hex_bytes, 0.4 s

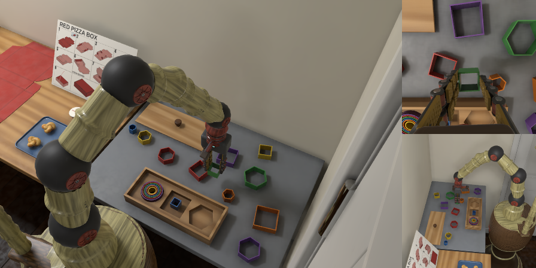R 55 1148 778, 1 100 0, 90 -1 -44, 39. Base. Camera 1253, 0 78 63, 100 0 0

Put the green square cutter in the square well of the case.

4056027B980981486BBD6800800800
